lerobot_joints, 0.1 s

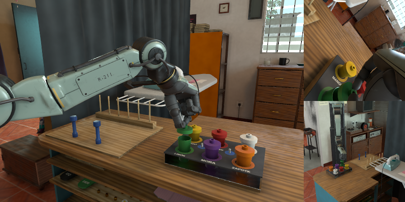R joints 2 3 108 10 -69 -41, 609 12 124, 19 -24 -95, 84 55 4, 2, tips 22 39 129, 25 67 131, 8 53 76, -14 52 68. Torso joints 710. Base. Camera 251 -484 349, 42 87 -23, 90 -44 -1
{"j1.pos": 2.4, "j2.pos": 3.0, "j3.pos": 107.5, "j4.pos": 10.3, "j5.pos": -69.4, "j6.pos": -41.1, "grip.pos": 2, "thumb_x.pos": 22.4, "thumb_y.pos": 38.8, "thumb_z.pos": 128.9, "index_x.pos": 24.6, "index_y.pos": 67.3, "index_z.pos": 131.1, "middle_x.pos": 8.4, "middle_y.pos": 53.5, "middle_z.pos": 76.4, "ring_x.pos": -13.8, "ring_y.pos": 51.7, "ring_z.pos": 68.1, "t1.pos": 710.1, "forward.pos": 0.0, "left.pos": 0.0, "turn_left.pos": 0.0}

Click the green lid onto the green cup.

{"j1.pos": 1.9, "j2.pos": 2.5, "j3.pos": 105.7, "j4.pos": 9.1, "j5.pos": -67.0, "j6.pos": -40.0, "grip.pos": 0, "thumb_x.pos": 23.1, "thumb_y.pos": 43.4, "thumb_z.pos": 126.9, "index_x.pos": 25.5, "index_y.pos": 62.5, "index_z.pos": 128.8, "middle_x.pos": 8.4, "middle_y.pos": 53.5, "middle_z.pos": 76.3, "ring_x.pos": -13.7, "ring_y.pos": 51.3, "ring_z.pos": 68.4, "t1.pos": 710.2, "forward.pos": 0.0, "left.pos": 0.0, "turn_left.pos": 0.0}
